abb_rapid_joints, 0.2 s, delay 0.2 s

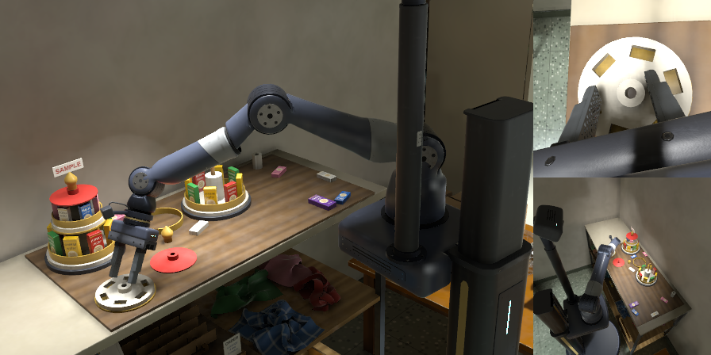R joints -58 74 39 35 52 106, 352 656 65, -22 50 -84, 92 40 0, 48. Torso joints 588. Base. Camera -925 1080 890, 76 -50 -42, -57 -82 -6
MoveAbsJ [-57.9,74.0,38.9,34.9,52.2,106.5], vmax, fine, tool0;
g_MoveTo 48.0;
Set_torso [587.8];
Set_base [0.0,0.0,0.0];

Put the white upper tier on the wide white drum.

MoveAbsJ [-57.9,75.1,38.0,34.9,51.8,106.8], vmax, fine, tool0;
Set_base [0.0,-0.2,0.0];
